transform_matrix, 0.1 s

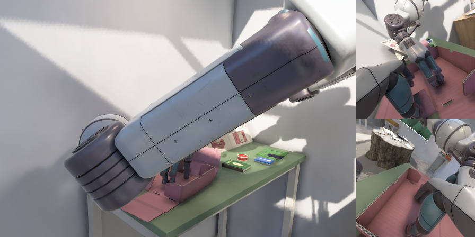R 623 -33 822, 0 0 -100, -18 98 0, 80, tips 22 7 153, 30 109 154, 6 106 154. L 691 41 846, 3 -21 -98, -15 97 -21, 4, tips 24 -26 133, 30 -52 80, 8 -50 80. Base. Camera -67 669 1267, 69 -69 -21, -70 -71 3
right matrix: -0.985 -0.175 0.001 0.623 -0.175 0.985 -0.003 -0.033 0.000 -0.003 -1.000 0.822; gripper: 0.080; thumb: 0.022 0.007 0.153; index: 0.030 0.109 0.154; middle: 0.006 0.106 0.154
left matrix: -0.988 -0.149 0.029 0.691 -0.152 0.966 -0.210 0.041 0.003 -0.212 -0.977 0.846; gripper: 0.004; thumb: 0.024 -0.026 0.133; index: 0.030 -0.052 0.080; middle: 0.008 -0.050 0.080
base: 0.000 0.000 0.000

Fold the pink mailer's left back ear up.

right matrix: -0.985 -0.173 0.005 0.623 -0.173 0.984 -0.041 -0.036 0.002 -0.041 -0.999 0.804; gripper: 0.083; thumb: 0.022 0.006 0.153; index: 0.030 0.109 0.155; middle: 0.006 0.110 0.155
left matrix: -0.987 -0.150 0.053 0.695 -0.159 0.925 -0.345 0.028 0.003 -0.349 -0.937 0.835; thumb: 0.024 -0.028 0.133
